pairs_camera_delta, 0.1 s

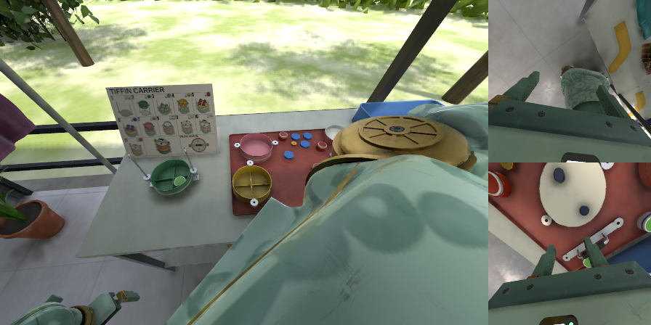R 490 18 601, 0 62 78, 37 -73 58, 54. L -357 428 445, 0 62 78, 65 -60 47, 110. Base. Head -50 52. Camera 1385, 0 -62 -78

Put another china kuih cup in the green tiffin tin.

R: position x=+54 y=+3 z=+4 rotation rx=+0.0 ry=+0.3 rz=-0.3 | L: position x=+0 y=+0 z=+0 | base forward=+0 left=+0 turn_left=+0.0
